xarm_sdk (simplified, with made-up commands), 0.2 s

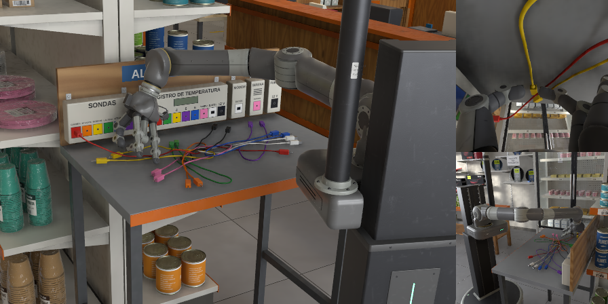R 558 571 20, -26 43 -87, -89 -46 4, 22, tips 0 -24 158, 30 125 157, 0 22 160, -30 124 158. Camera -1175 636 687, 91 -20 -36, -20 -98 4
arm.set_servo_cartesian([557.8, 571.1, 20.3, 177.7, 30.0, -64.0])
arm.set_gripper_position(125)
arm.move_thumb(0.0, -24.1, 157.5)
arm.move_index(30.3, 124.9, 156.8)
arm.move_middle(0.0, 21.5, 159.6)
arm.move_ring(-30.3, 124.0, 157.7)

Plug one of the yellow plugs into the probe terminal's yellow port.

arm.set_servo_cartesian([556.4, 572.5, 10.7, 177.6, 30.0, -63.5])
arm.move_thumb(0.0, -24.0, 157.6)
arm.move_index(30.3, 125.2, 156.4)
arm.move_middle(0.0, 22.3, 160.0)
arm.move_ring(-30.3, 126.0, 155.7)
